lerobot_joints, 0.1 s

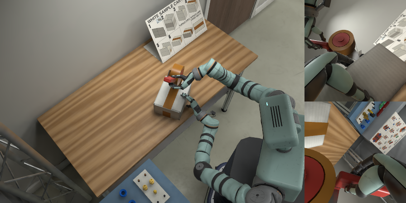R joints 55 40 0 117 80 -93 -56, 608 -193 284, 96 -8 -26, 0 96 -28, 18, tips 10 20 105, 18 47 105, 1 53 106. L joints 72 -1 -82 71 -26 -80 129, 536 -233 65, 81 -38 -45, -41 19 -89, 78, tips 13 6 105, 18 -85 105, 3 -85 105. Torso joints 164. Base. Camera 387 535 1419, 21 -45 -87, -93 -36 -4
{"right_j1.pos": 54.8, "right_j2.pos": 40.0, "right_j3.pos": -0.3, "right_j4.pos": 117.4, "right_j5.pos": 80.1, "right_j6.pos": -92.8, "right_j7.pos": -55.5, "right_grip.pos": 22, "right_thumb_x.pos": 10.3, "right_thumb_y.pos": 19.8, "right_thumb_z.pos": 104.6, "right_index_x.pos": 17.5, "right_index_y.pos": 47.1, "right_index_z.pos": 104.7, "right_middle_x.pos": 1.2, "right_middle_y.pos": 53.1, "right_middle_z.pos": 106.0, "left_j1.pos": 72.5, "left_j2.pos": -1.5, "left_j3.pos": -82.2, "left_j4.pos": 70.9, "left_j5.pos": -25.9, "left_j6.pos": -79.8, "left_j7.pos": 128.9, "left_grip.pos": 97, "left_thumb_x.pos": 12.8, "left_thumb_y.pos": 6.1, "left_thumb_z.pos": 104.6, "left_index_x.pos": 17.7, "left_index_y.pos": -84.6, "left_index_z.pos": 105.4, "left_middle_x.pos": 3.5, "left_middle_y.pos": -84.7, "left_middle_z.pos": 105.1, "t1.pos": 164.5, "forward.pos": 0.0, "left.pos": 0.0, "turn_left.pos": 0.0}

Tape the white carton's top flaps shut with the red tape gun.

{"right_j1.pos": 56.7, "right_j2.pos": 37.5, "right_j3.pos": -3.7, "right_j4.pos": 117.9, "right_j5.pos": 76.6, "right_j6.pos": -94.3, "right_j7.pos": -53.0, "right_grip.pos": 3, "right_thumb_x.pos": 27.7, "right_thumb_y.pos": 59.2, "right_thumb_z.pos": 85.3, "right_index_x.pos": 16.5, "right_index_y.pos": 28.8, "right_index_z.pos": 95.5, "right_middle_x.pos": 3.3, "right_middle_y.pos": 38.6, "right_middle_z.pos": 98.9, "left_j1.pos": 72.4, "left_j2.pos": -1.6, "left_j3.pos": -82.3, "left_j4.pos": 70.5, "left_j5.pos": -25.6, "left_j6.pos": -79.4, "left_j7.pos": 128.9, "left_grip.pos": 78, "left_thumb_x.pos": 12.8, "left_thumb_y.pos": 6.0, "left_thumb_z.pos": 104.0, "left_index_x.pos": 16.9, "left_index_y.pos": -72.5, "left_index_z.pos": 107.5, "left_middle_x.pos": 4.2, "left_middle_y.pos": -73.5, "left_middle_z.pos": 105.1, "t1.pos": 164.0, "forward.pos": -0.2, "left.pos": -0.1, "turn_left.pos": 0.0}
